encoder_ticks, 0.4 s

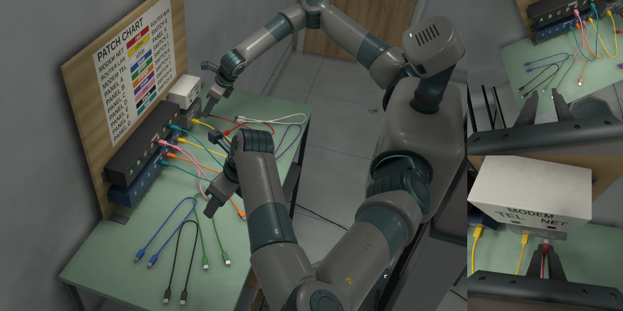R joints 106 37 -122 96 -102 55 -115, 739 -240 70, 40 0 -91, 0 -100 0, 14. L joints 129 73 -104 135 -82 83 -133, 473 337 259, 35 -10 -93, -26 -96 1, 36. Torso joints 632. Base. Camera 211 977 1054, 24 -70 -67, -94 -34 2
3259,2467,663,3145,886,2674,741,14,3514,2880,860,3581,1119,2995,529,36,632,0,0,2048

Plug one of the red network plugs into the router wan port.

3252,2459,667,3120,896,2671,723,0,3514,2880,860,3580,1119,2995,529,36,632,0,0,2048
